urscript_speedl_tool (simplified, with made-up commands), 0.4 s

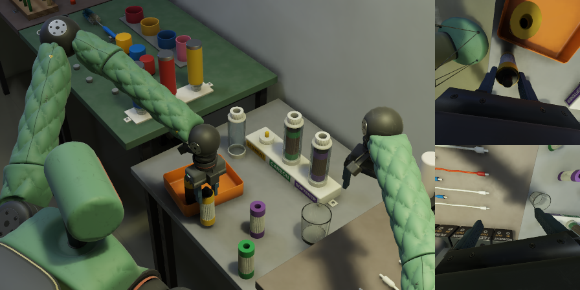R 347 1059 1054, 0 100 0, -81 0 58, 110. L -58 1264 1260, 0 100 0, 81 0 58, 44. Camera 1292, -1 65 76, 100 2 0

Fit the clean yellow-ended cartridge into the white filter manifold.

right: speedl(in_tool([0.002, 0.000, -0.001, 0.00, 0.00, 0.00]), a=5)
right: rq_move(0)
left: speedl(in_tool([0.062, 0.137, -0.145, 0.00, 0.00, 0.00]), a=5)
left: rq_move(184)
